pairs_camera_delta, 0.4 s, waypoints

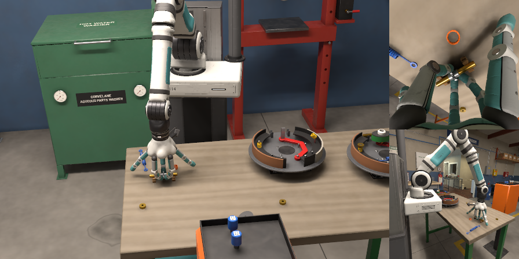R -109 156 1774, 4 88 48, 9 48 -88, 19, tips 0 -15 146, 106 -35 135, 10 15 146, -10 15 146, -108 -35 133. Base. Camera 1006, -4 -88 -48

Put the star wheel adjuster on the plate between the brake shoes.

position x=+0 y=-12 z=-6 grip=-15 thumb thumb_x=+0 thumb_y=+11 thumb_z=-7 index index_x=-6 index_y=+2 index_z=+5 middle middle_x=-6 middle_y=-9 middle_z=-5 ring ring_x=+5 ring_y=-9 ring_z=-5 little little_x=+9 little_y=+3 little_z=+6 | base forward=+0 left=+0 turn_left=+0.0
